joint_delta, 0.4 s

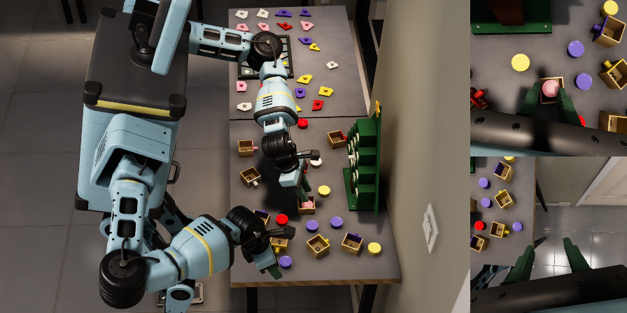R joints 75 96 -71 134 76 -63 27, 349 -401 200, 34 8 -94, 25 -97 0, 50. L joints 91 6 -107 92 49 -67 84, 464 -60 64, 42 -12 -90, -28 -96 0, 30. Torso joints 491. Base. Camera 283 -1342 1639, -1 67 -74, 100 -1 -3

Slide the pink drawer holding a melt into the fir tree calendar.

L520556465539492620349500
